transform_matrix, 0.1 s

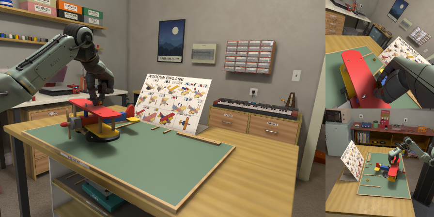R 347 -353 171, 1 0 -100, 74 -67 1, 8, tips 18 38 149, 22 76 150, 8 54 85, -14 50 75. Base. Camera -495 -254 332, 89 -40 -22, -40 -91 5
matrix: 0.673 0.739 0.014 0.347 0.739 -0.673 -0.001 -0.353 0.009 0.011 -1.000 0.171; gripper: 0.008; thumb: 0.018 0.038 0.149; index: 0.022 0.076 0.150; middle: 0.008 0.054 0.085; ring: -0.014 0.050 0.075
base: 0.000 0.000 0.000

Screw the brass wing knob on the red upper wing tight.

matrix: 0.673 0.739 0.014 0.347 0.739 -0.674 0.000 -0.352 0.009 0.010 -1.000 0.171; gripper: 0.011; thumb: 0.020 0.035 0.148; index: 0.021 0.080 0.150; ring: -0.014 0.050 0.074
